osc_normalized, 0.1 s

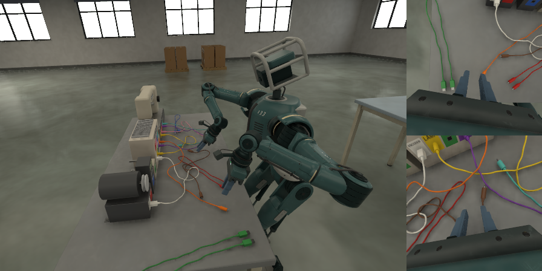R 409 -127 49, 61 -11 -79, -18 -98 -1, 29. L 355 371 159, 37 -6 -93, -17 -99 -1, 23. Base. Camera 485 957 672, -9 -89 -45, -99 11 -3

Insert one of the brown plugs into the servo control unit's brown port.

[0.000, 0.000, 0.000, 0.000, 0.000, 0.000, 0.46, 0.000, 0.000, 0.000, 0.000, 0.000, 0.000, 0.57, 0.000, 0.000, 0.000]
